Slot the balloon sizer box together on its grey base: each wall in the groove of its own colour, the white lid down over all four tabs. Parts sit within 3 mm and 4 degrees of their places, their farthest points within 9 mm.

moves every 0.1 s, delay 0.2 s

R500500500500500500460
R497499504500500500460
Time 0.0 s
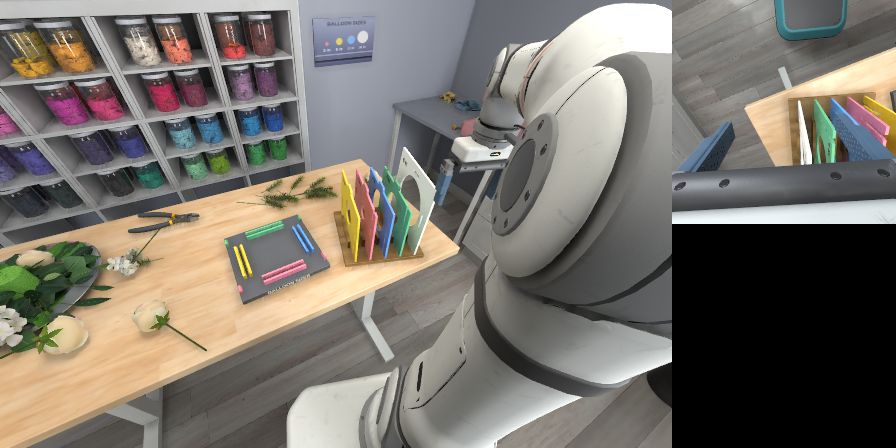C543 R571583357500600500401500484110e534517271

R493499510500500500460
R486498520500500500460
R480496530500500500460
R474494537500500500460
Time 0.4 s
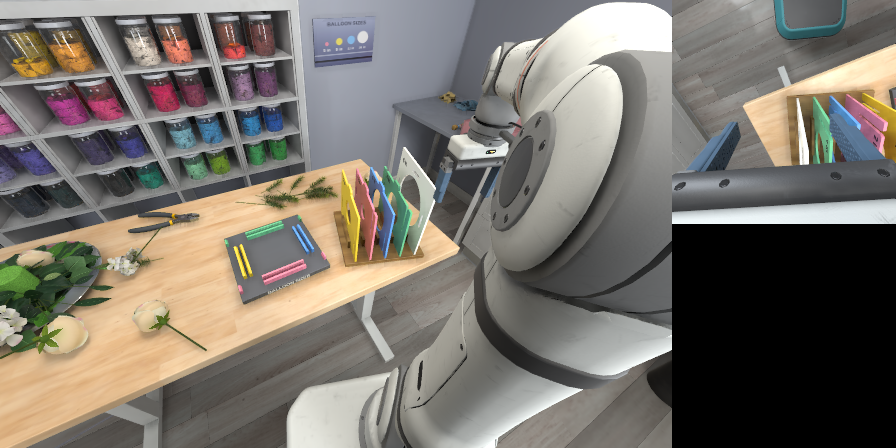C543 R569582359500600500401500484093e535517273

R471494541500501500460
R470495543500501500460
R471496543500500501464
R473499540
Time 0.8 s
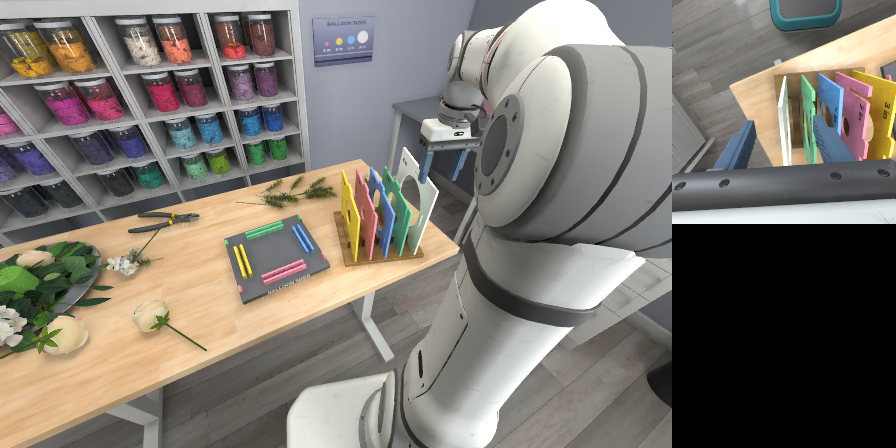C543 R558580374501600499401501485057e537518282

R475504536
R480513528501500500500
R487523519
R493527510
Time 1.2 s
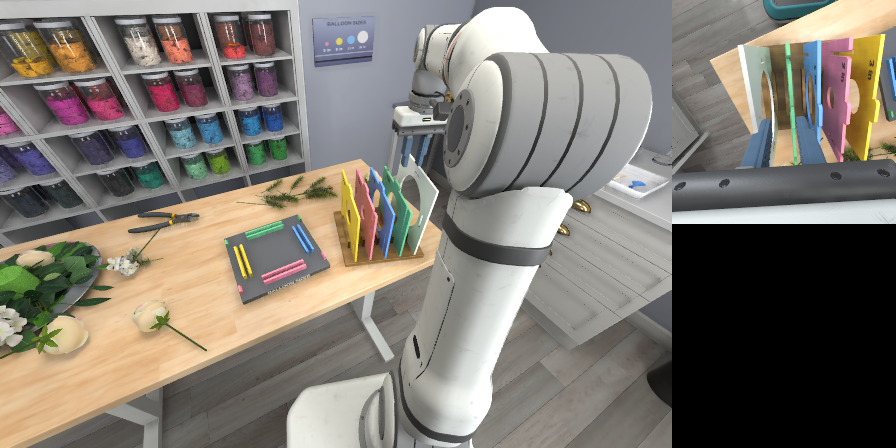C543 R548580390500600499401500485026e537521297

R497524504
R499516500
hold
hold
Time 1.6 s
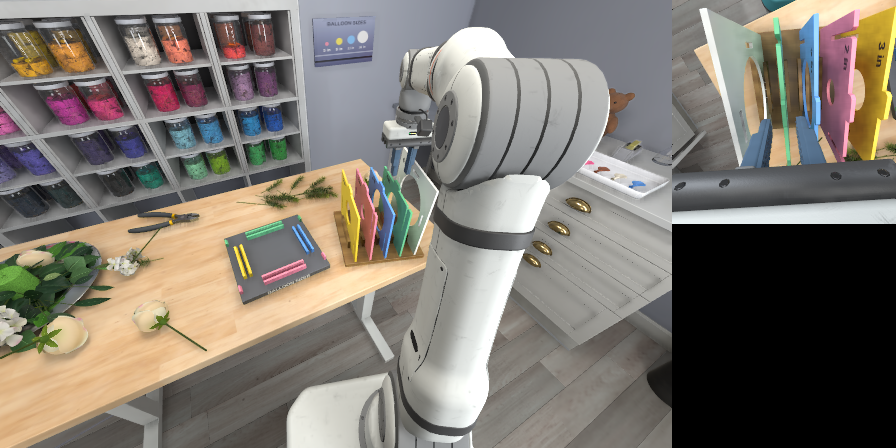C543 R545590394500600500401500485026e536522302

R500500500
hold
R500501500
R500506502500501500500
R500513503
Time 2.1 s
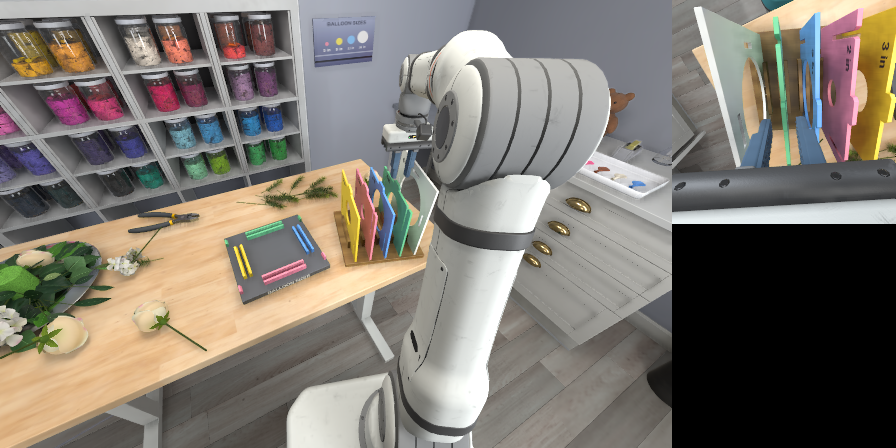C543 R545591394500600500401500485026e536522302

R500521503
R500525501
R500523500
R500518500
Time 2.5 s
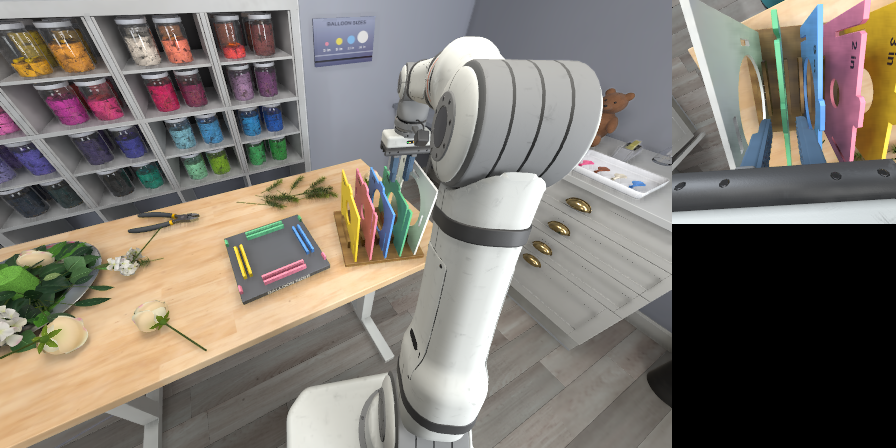C543 R545596395500600500401500485026e536523304

R500510500
hold
hold
R500499500500500500475
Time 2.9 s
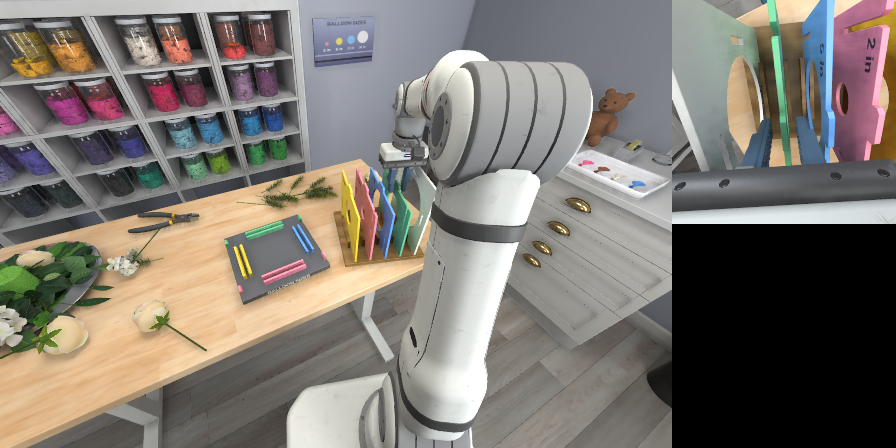C543 R545604395500600500401500485026e536523305

hold
hold
hold
hold
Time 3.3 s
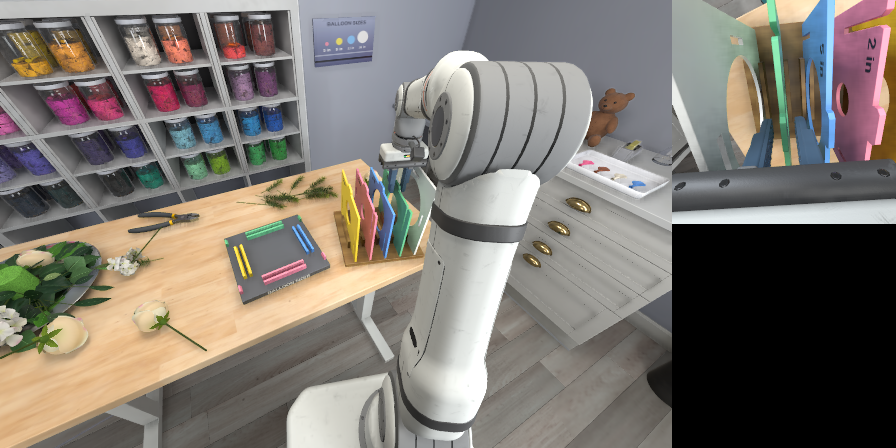C543 R545604395500600500401500485018e536523305

hold
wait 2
R500491500
R500480500
R500467500
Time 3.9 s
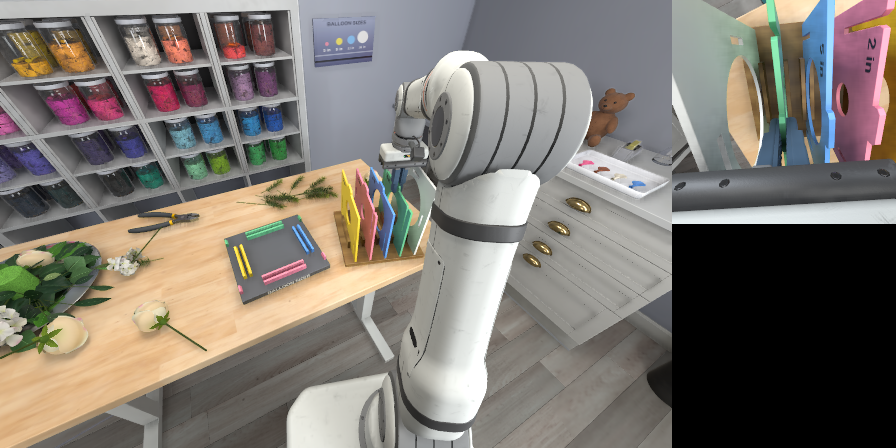C543 R545604395500600500401500485005e536523305

R500458500500501500500
R500450500500504500500
R500446500500507500500
R500445500500509500500
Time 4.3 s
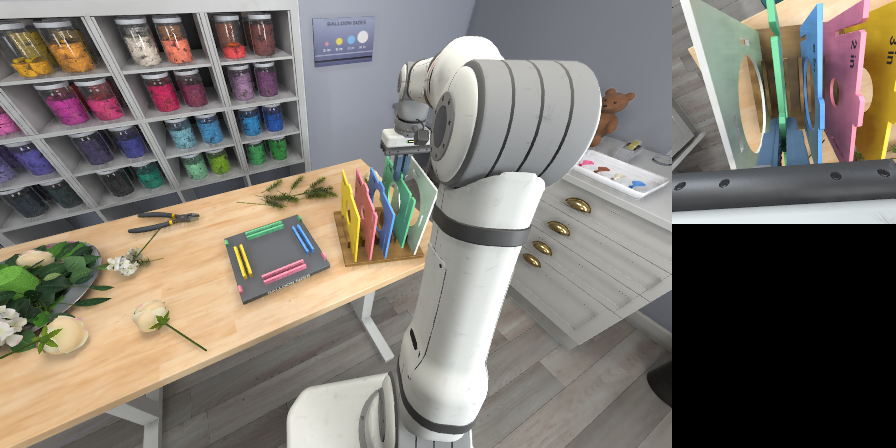C543 R545592395500600500401500486005e536523303

R500446501500510500500
R498447501500511500500
R495450501499512500500
R486459500499512500500
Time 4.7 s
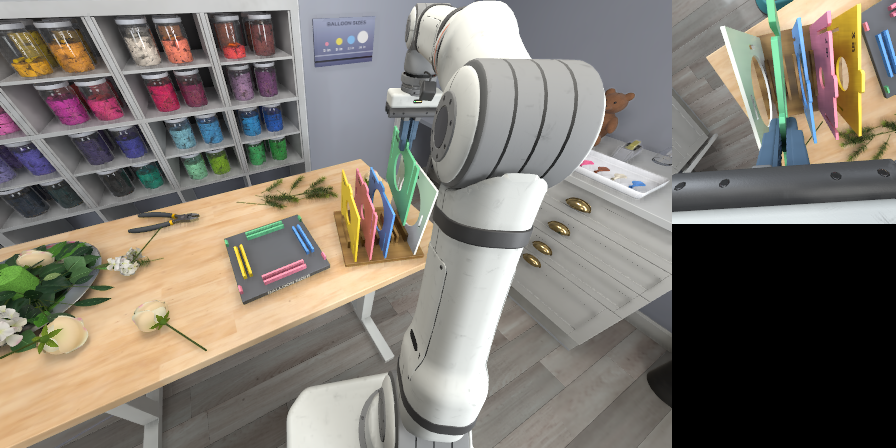C543 R545570395500600500400500497005e536523303

R477471500500512500500
R464485499500512500500
R454495498500512500500
R447503499500512500500
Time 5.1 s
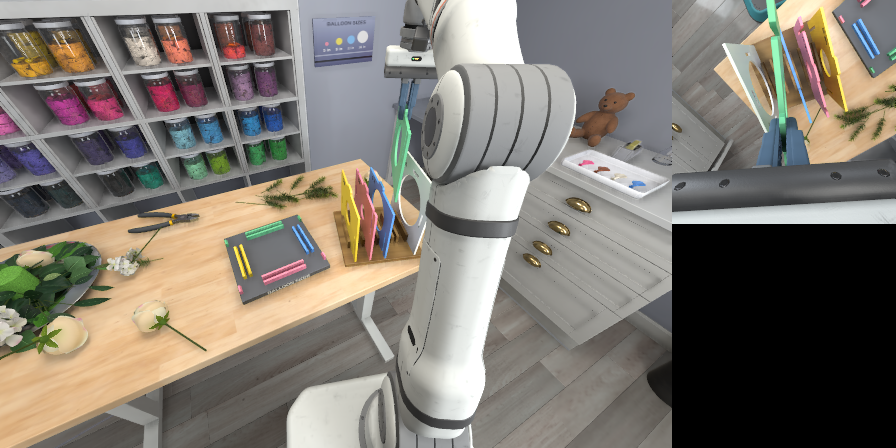C544 R540553395500600499401501514005e535524307

R445506498500512500500
R446507498500512501500
R447507498500511501500
R446507499500511501500
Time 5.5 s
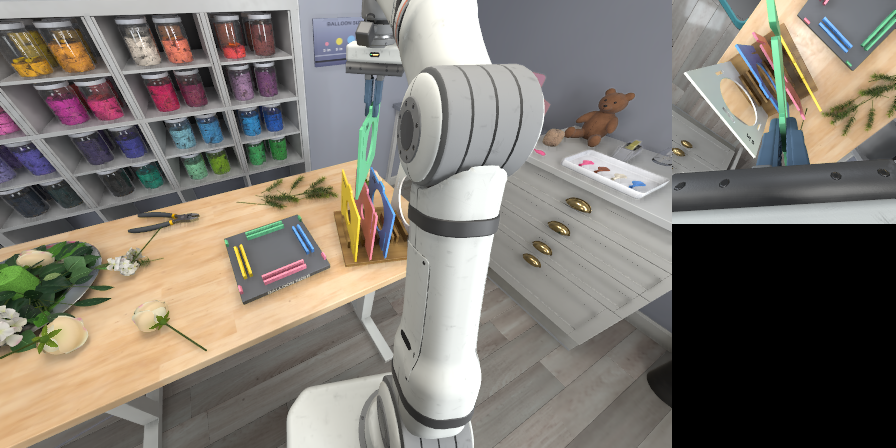C543 R520553395501600499405501531005e529524308

R445507498500512500500
R445506498500512500500
R445506498500512500500
R445507498500512501500
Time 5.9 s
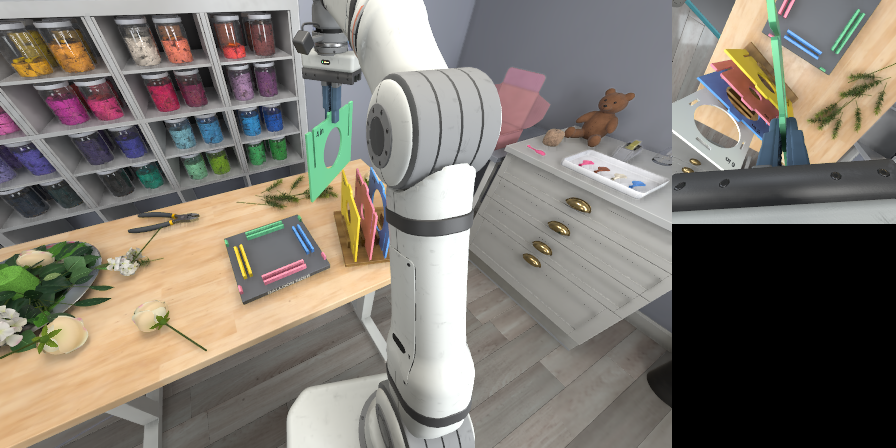C543 R498556394501600500411501546005e522526309

R444507498500512501500
R445507498501512501500
R445507499501512500500
R448510498500512500500
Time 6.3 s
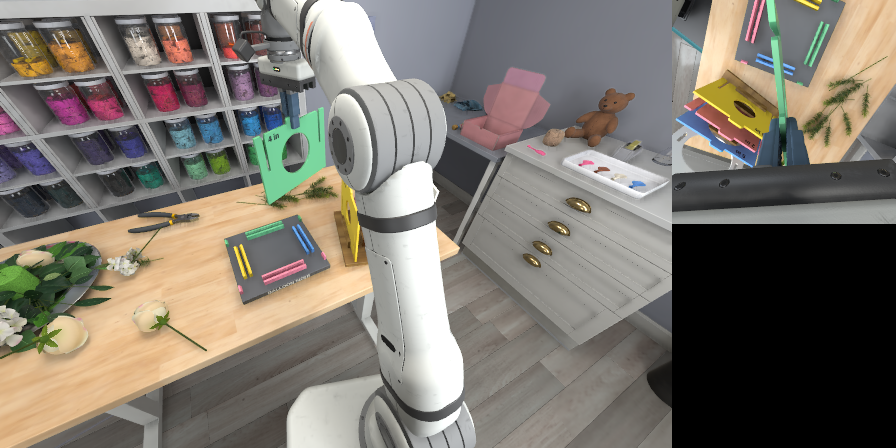C543 R476559394501600499420501561005e512530314

R453515498500512500500
R465524499500512500500
R477533499500512501500
R488543499500512501500
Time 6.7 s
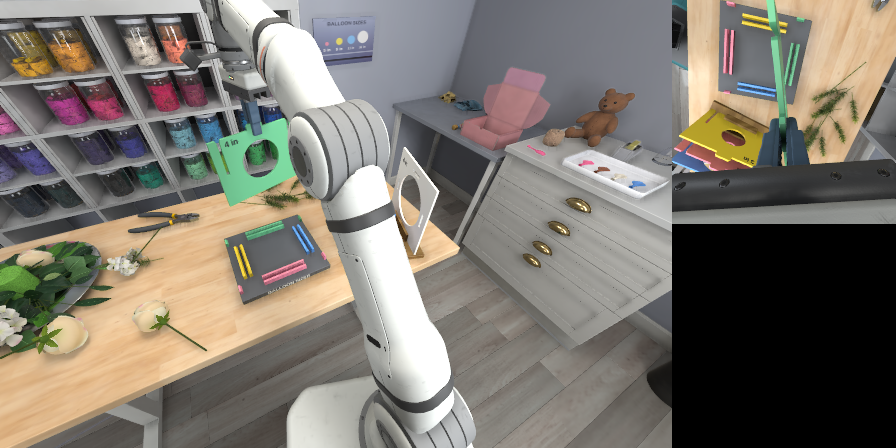C544 R455563393501600500432501573005e501536319

R495549499500511500500
R499549499500510500500
R500545500500509500500
R501536500500506500500
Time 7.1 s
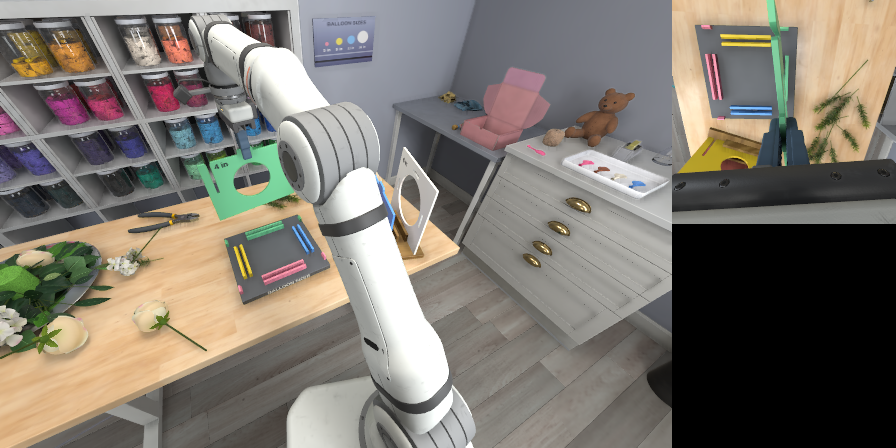C543 R448579393501600500445501583005e500536318

R501526500500503500500
R501513500
R501504499
hold
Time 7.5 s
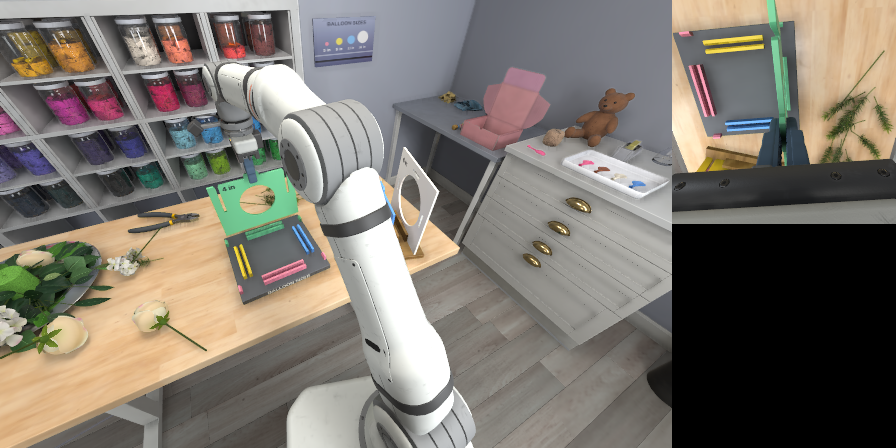C543 R448595393501600500453501588005e500535317

hold
hold
R499501500
R499504499
R499508498
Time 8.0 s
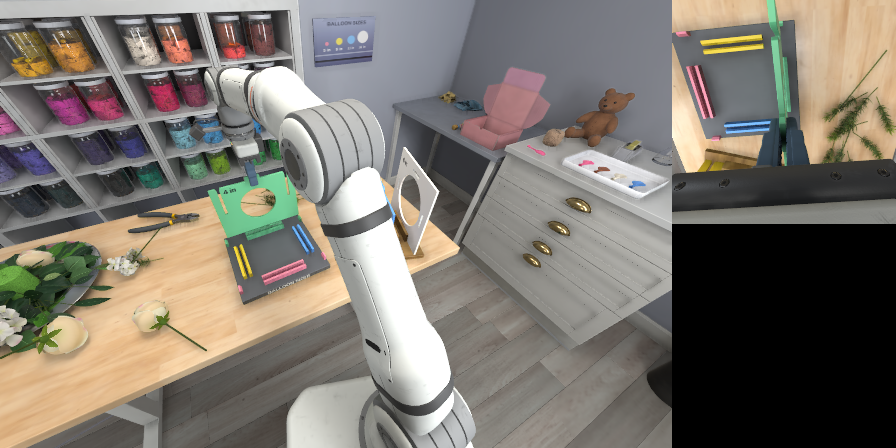C543 R448596393501600500453501588005e500535316

R499510498
R499512499
R500514499
R501515500
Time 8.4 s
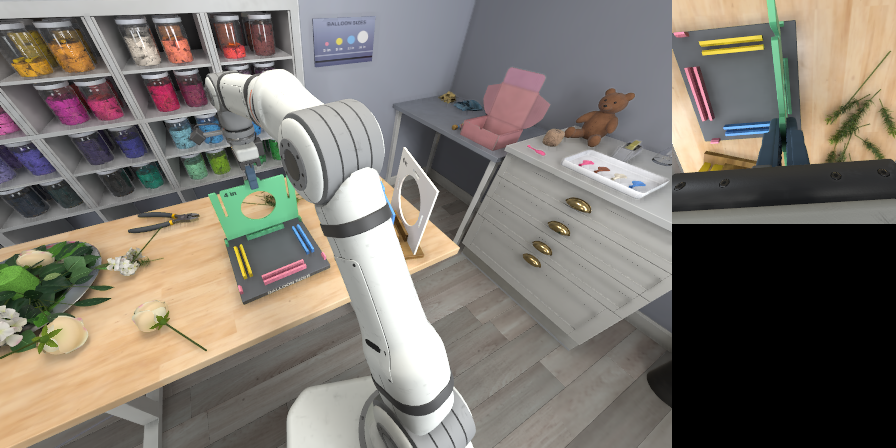C543 R447599392501600500453501588005e500535316

R501515500500501500500
R500514500
R500515500
R500516501
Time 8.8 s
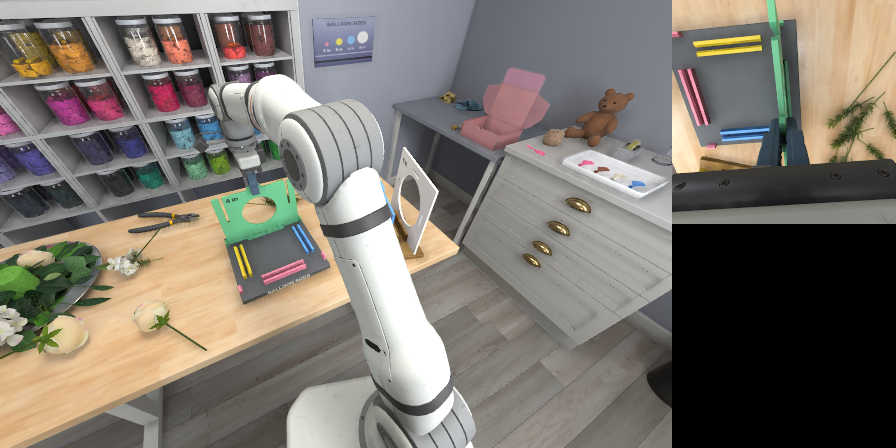C543 R447603392500600500453500588005e500535317

hold
hold
R499508501
R499502502499500499521
R499500501
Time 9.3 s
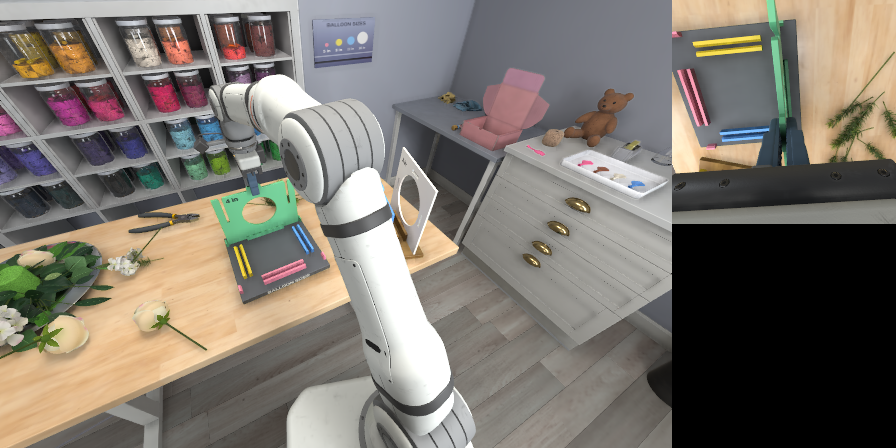C543 R447603393500600501453499588005e500535317

R500500500
hold
hold
hold
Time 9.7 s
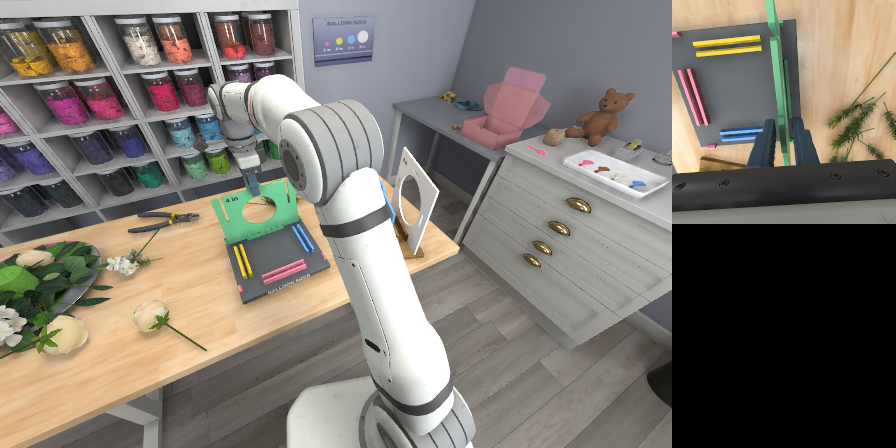C543 R447603392501600500453500588022e500535316

R500498500
R500491500
R501482500
R504474500500497500500
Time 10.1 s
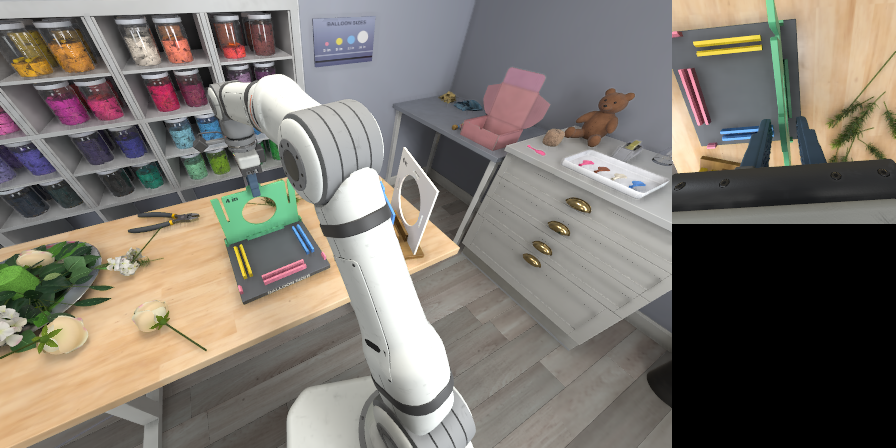C543 R447602392501600500453500588026e500535316

R509471500500494501500
R518476500500491501500
R526483500500488500500
R534491500500484499500
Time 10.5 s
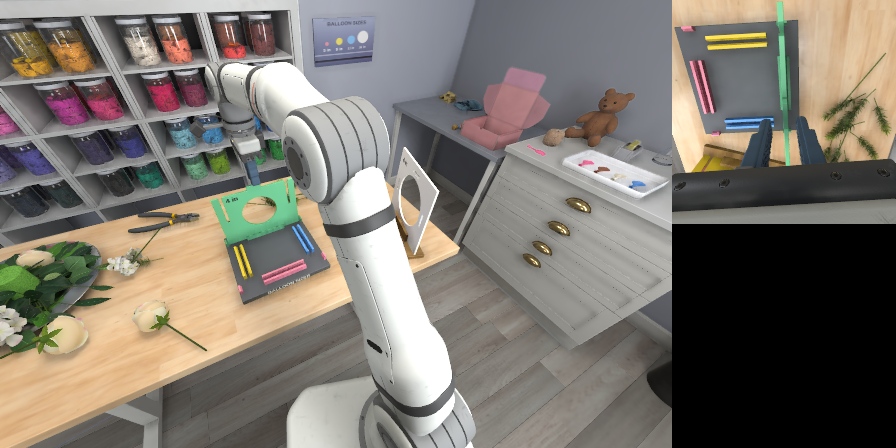C543 R450592392500600500448500586026e502534316

R539496499500482500500
R543500499500481500500
R544500499500481500500
R544500500500481499500
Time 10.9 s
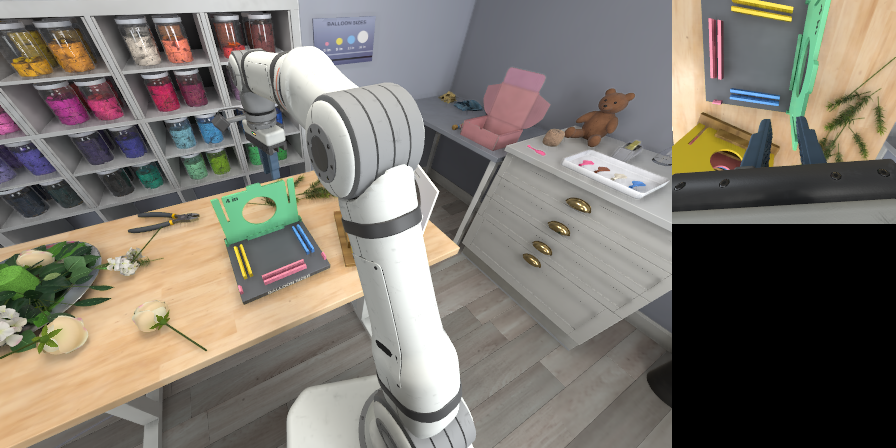C543 R464589392500600500431500572026e509530312

R544499500500481500500
R544499500500480500500
R543500499500480500500
R543500500500481499500
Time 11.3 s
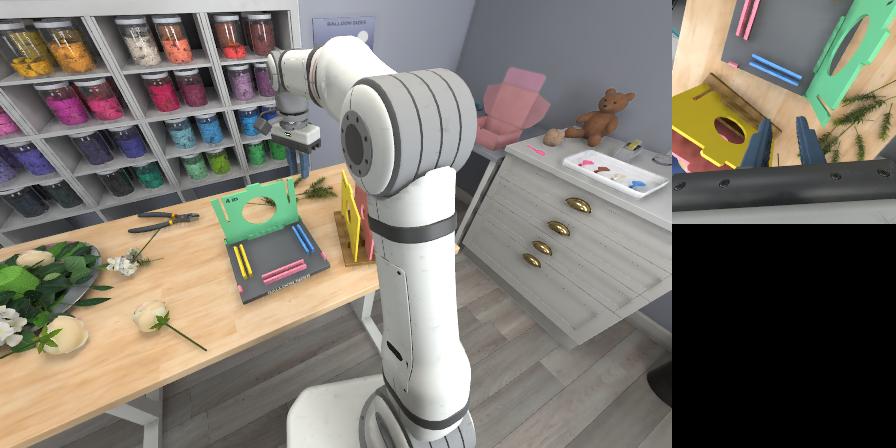C543 R482589392500600500414500551026e517526307

R543500500500481499500
R543500500500481500500
R543500499500481500500
R542500499500481499500
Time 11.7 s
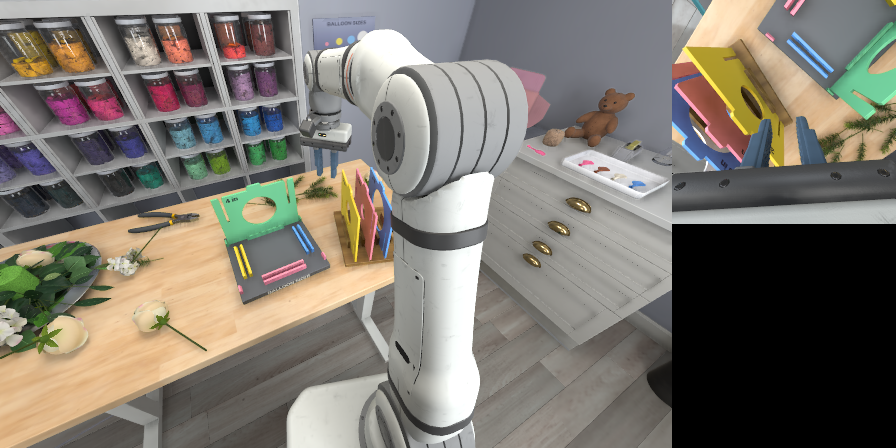C543 R499589392500600500403500525026e523523303

R540501500500482499500
R535504500500483500500
R530506500500485500500
R520508500500489499500
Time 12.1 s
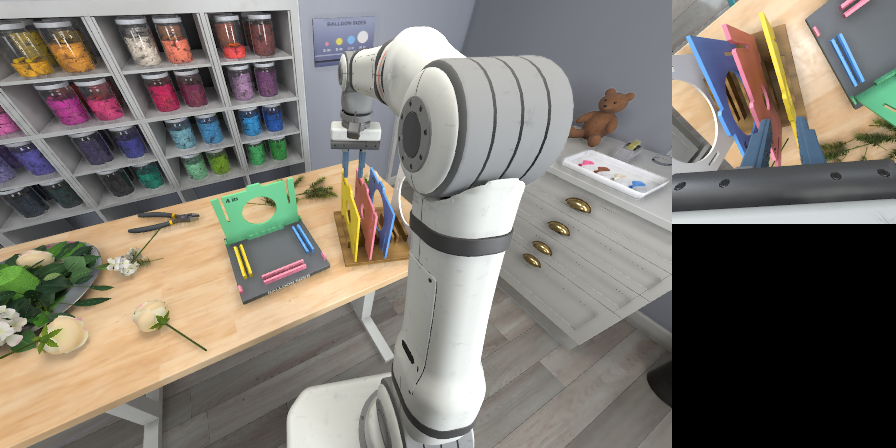C543 R516590392500600500400500500026e529522300

R511509500500493499500
R505506500
hold
hold
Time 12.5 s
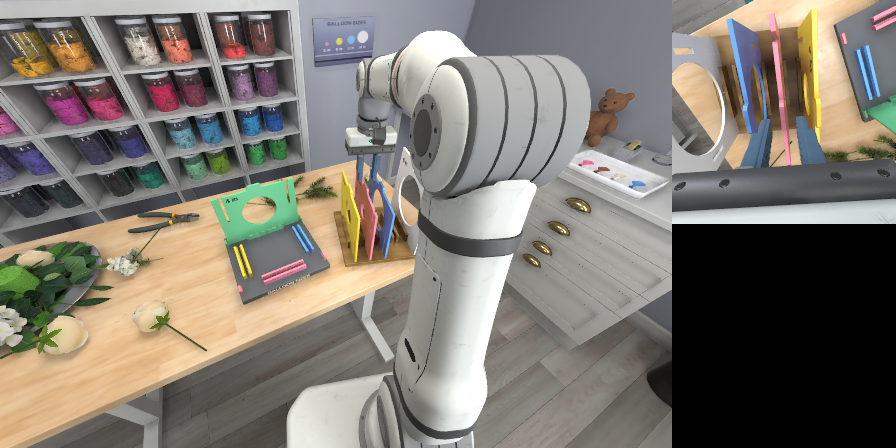C543 R523593391500600500401500486026e531522300

R499500500
hold
R500503500
R499508501
R499515501
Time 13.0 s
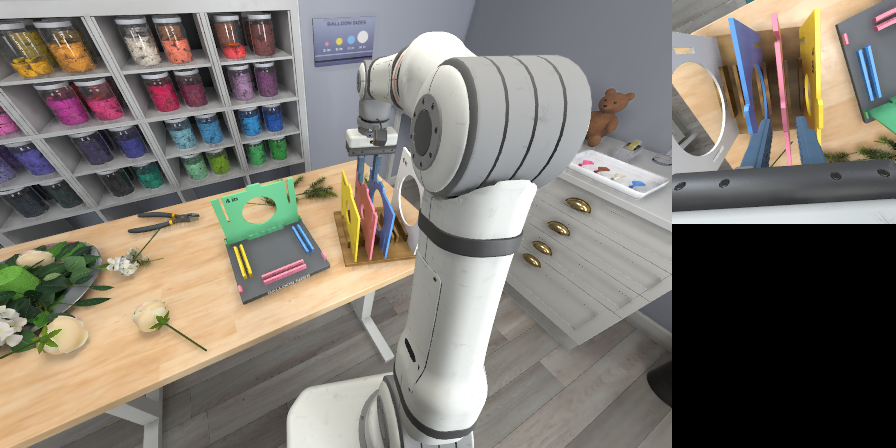C543 R523593391500600500401500486026e531522300

R499520501
R500520500
R500518500
R500512499
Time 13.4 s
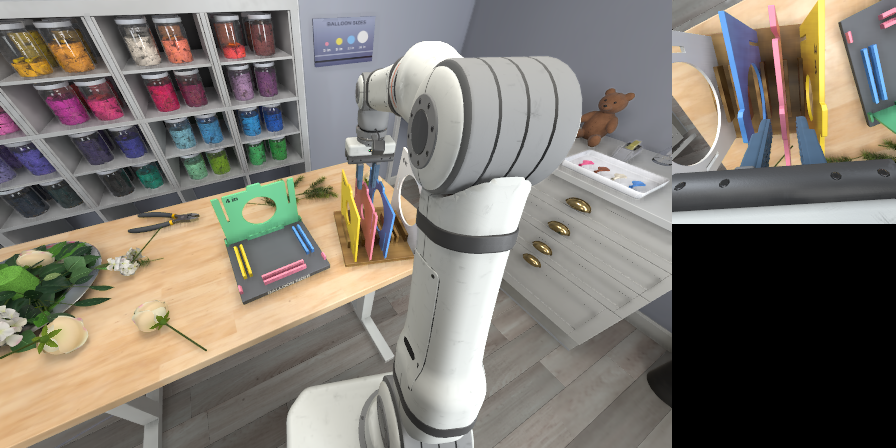C543 R523600392500600500401500486026e531522301

R500506500
hold
hold
R500500500500499500474
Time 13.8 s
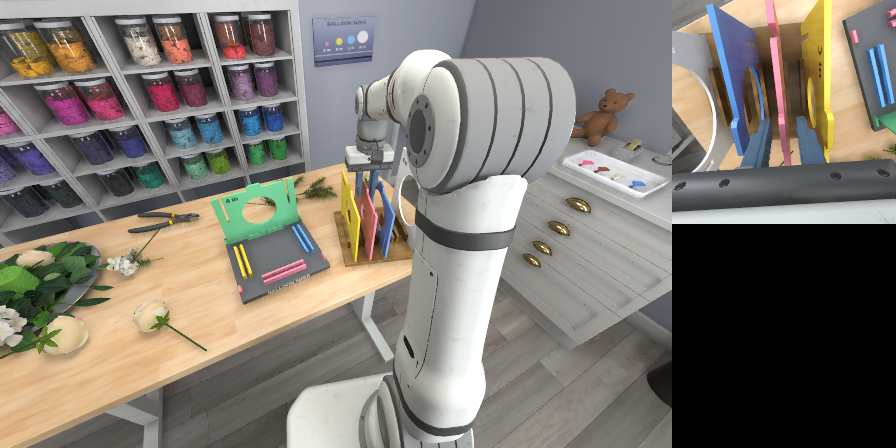C543 R523604392500600500401500486026e531522302

hold
R500499499500500500500
hold
hold
R500500500
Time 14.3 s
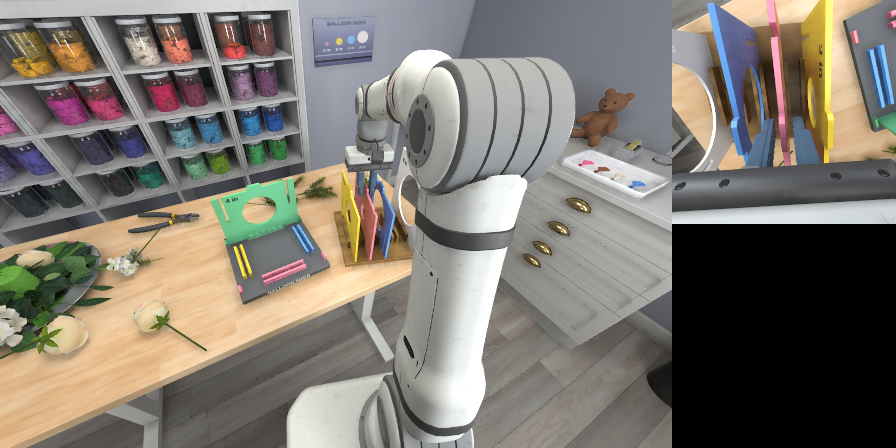C543 R523604392500600500401500485014e531522302

hold
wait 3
R500491500
R500480501
R500466501
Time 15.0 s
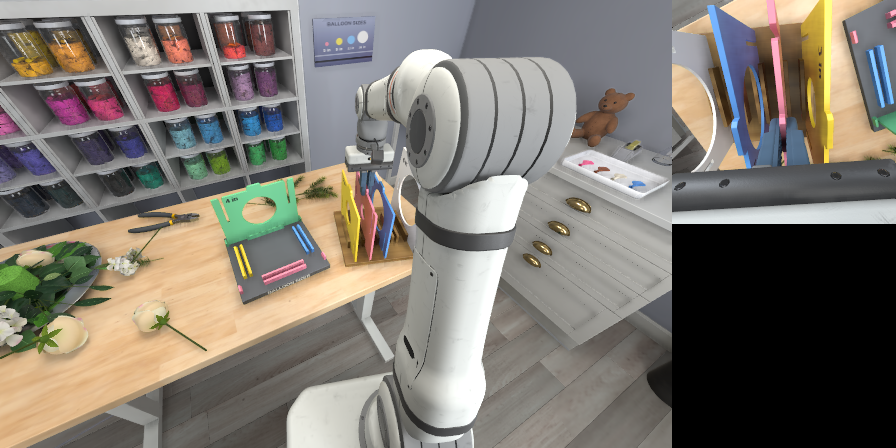C543 R523604392500600500401500485005e531522302

R500456500
R500448500
R500445500500501500500
R500444500500504500500
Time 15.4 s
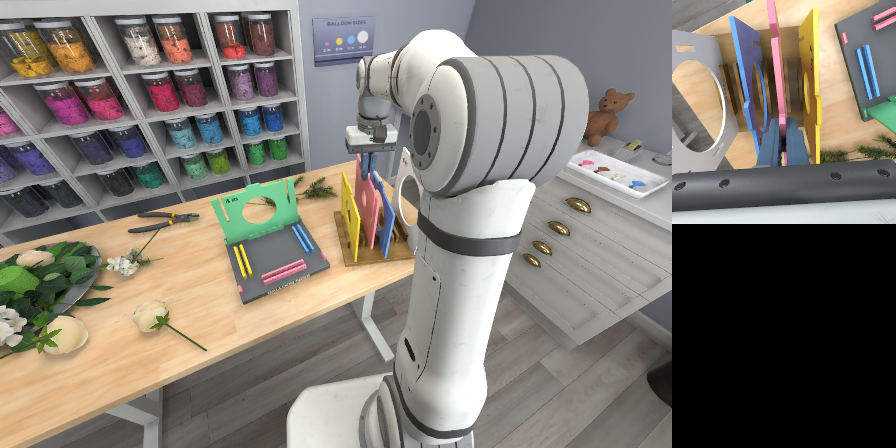C543 R523589392500600500401500485005e531522300

R500444500500507500500
R498446499500510500500
R495451497500513500500
R487463492500515500500
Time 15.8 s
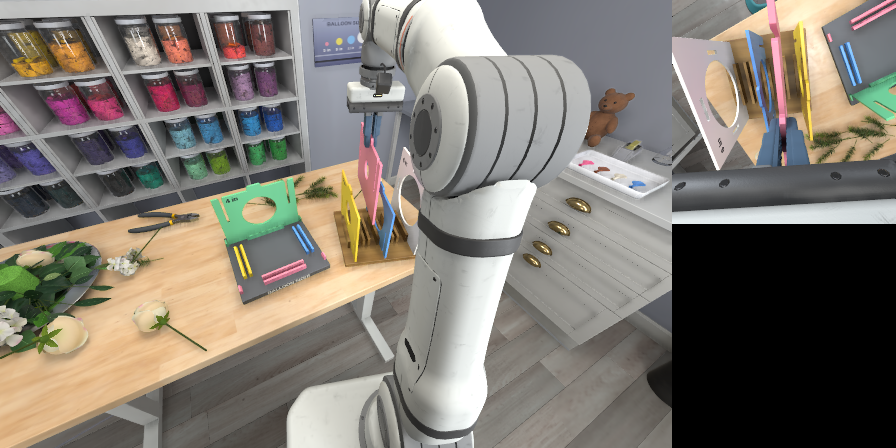C543 R523566392500600500400500492005e531522300

R479475485500516500500
R468489477500517500500
R461499471500517500500
R456507468500517501500
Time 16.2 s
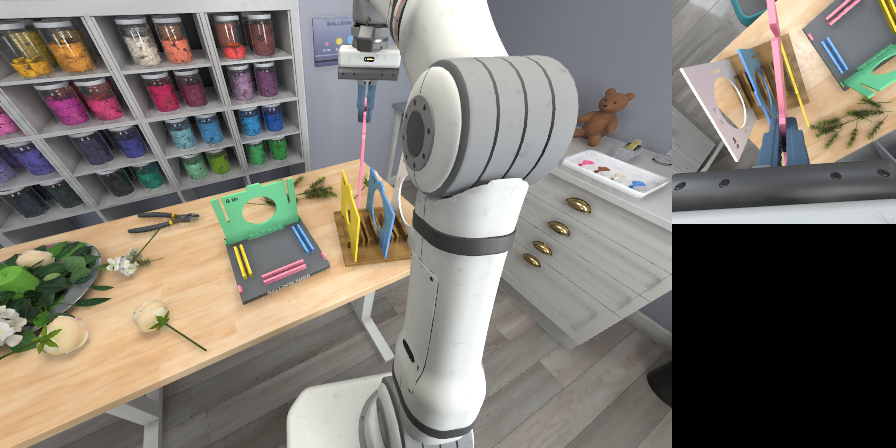C544 R517553387501600500401501513005e529522300

R455509468500517501500
R455510467499517501500
R454510467499517500500
R454510467500517500500
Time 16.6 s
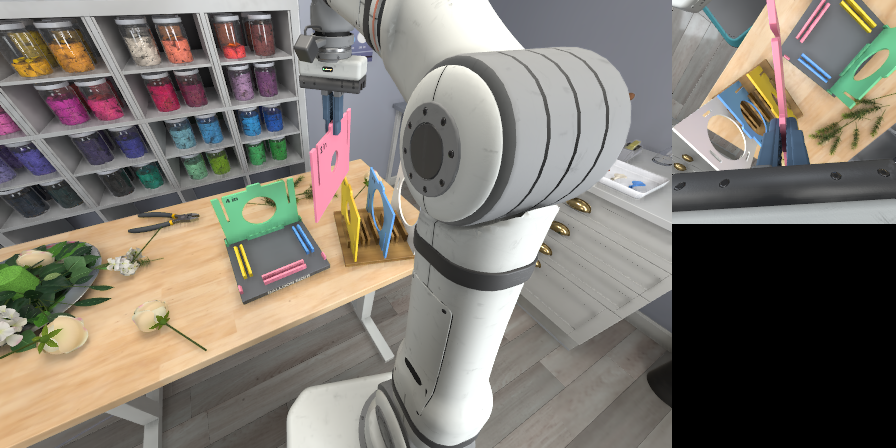C543 R499555375501600501407500537005e527519290

R455509467500516501500
R457511469500516501500
R461515472500517501500
R468524478500517501500
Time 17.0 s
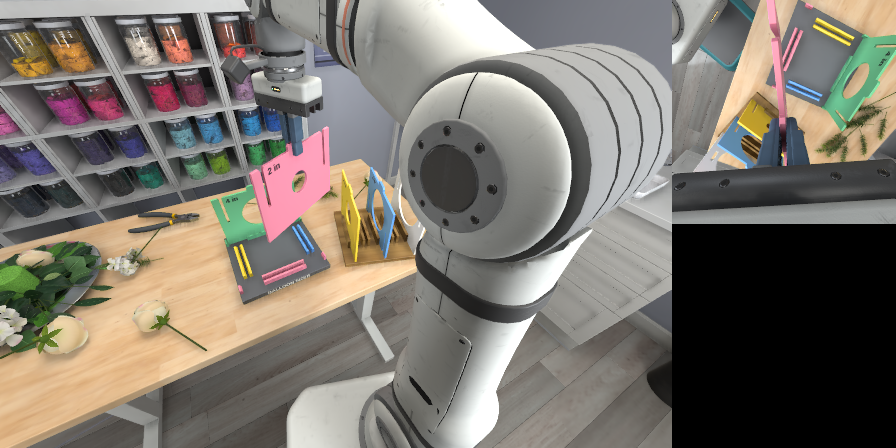C543 R481559362501600500418500557005e526518283

R477534483499517501500
R487544490499517500500
R494550496500517500500
R499551499500515500500
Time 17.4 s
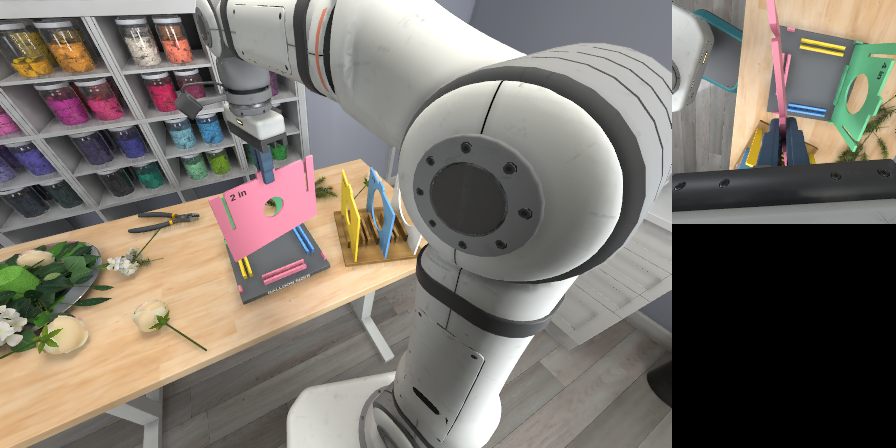C543 R469570354500600500434500575005e526518280

R501548500500513501500
R501538500500509500500
R500526500500505500500
R500513500500502500500
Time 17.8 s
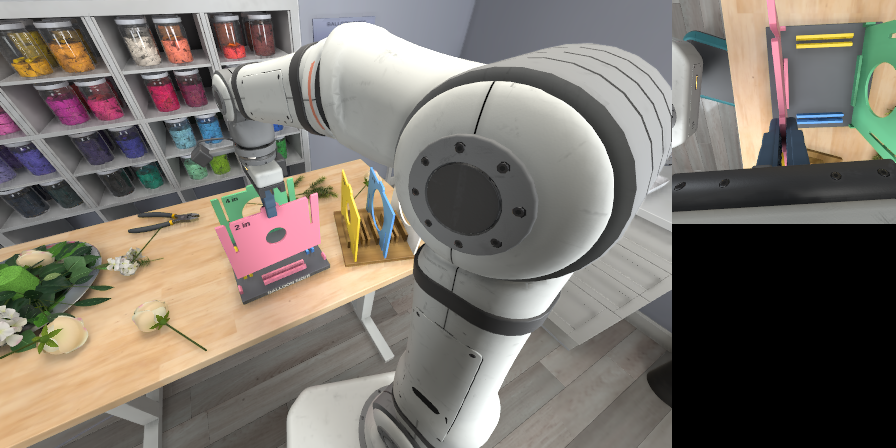C543 R468591353500600500450500587005e525518281

hold
hold
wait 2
R500502499
R500505499
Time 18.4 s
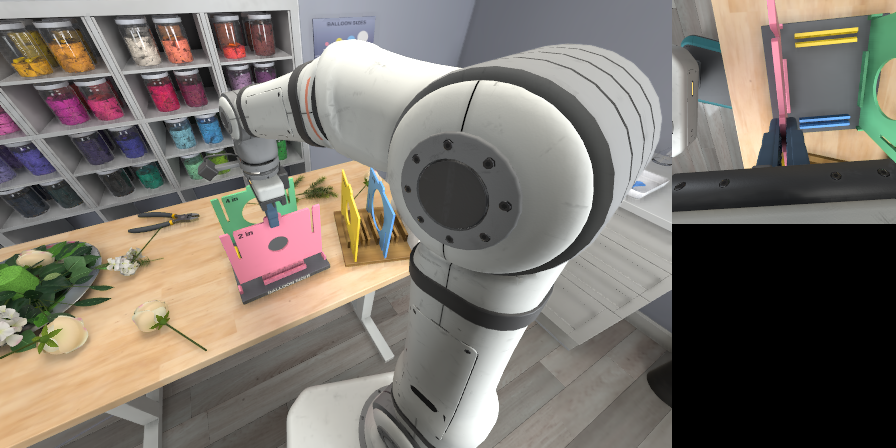C543 R468596353500600500453500588005e524518282

R500509499501500500500
R500511499
R500512499
R500513499
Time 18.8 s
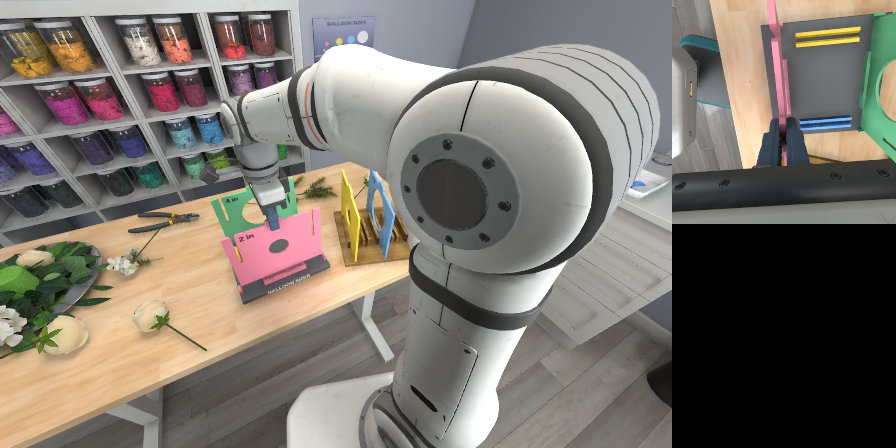C543 R468598353500600501453500588005e524518282

R500514500
R500515500
R500513500
R500516500
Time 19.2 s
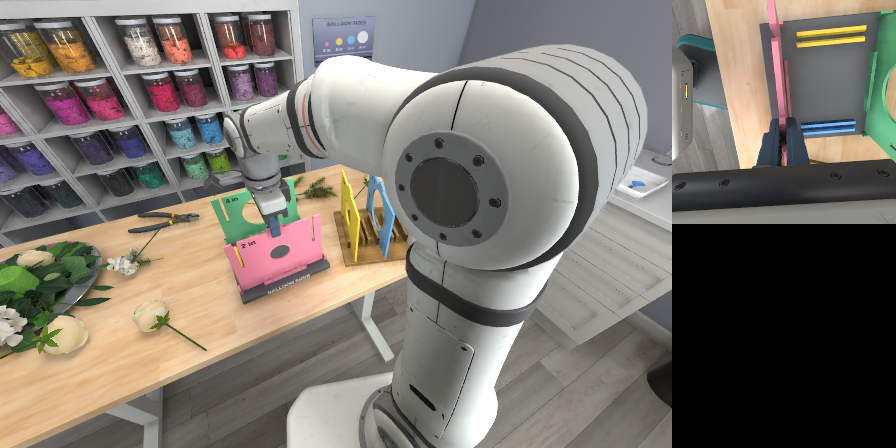C543 R468603353500600501453499588005e524518282

hold
hold
R500509501
R500502501499500499521
R500501501
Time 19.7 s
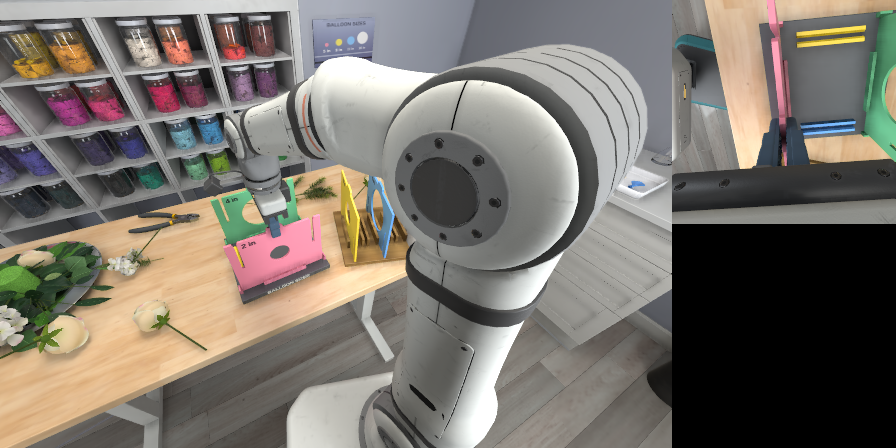C543 R468603353500600501453499588005e523518283

hold
hold
R500499500
hold
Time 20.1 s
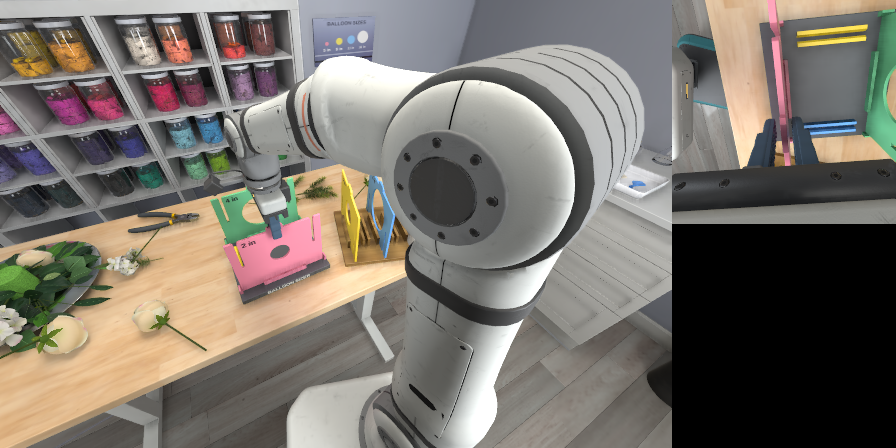C543 R468603353500600500453500588021e523518283

R500498500
R500491500
R501482500500499500500
R504475502500497500500
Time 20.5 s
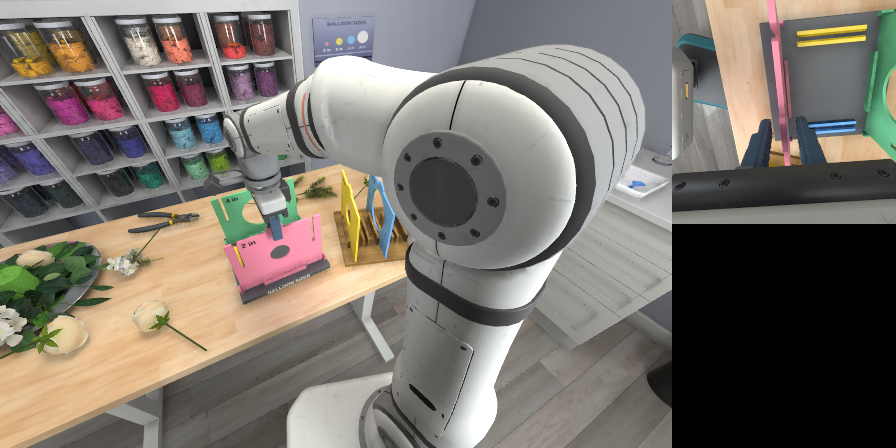C543 R468602353501600501453500588026e524518282

R508472505500495500500
R515477510500491500500
R523483515500487500500
R531491519500483500500
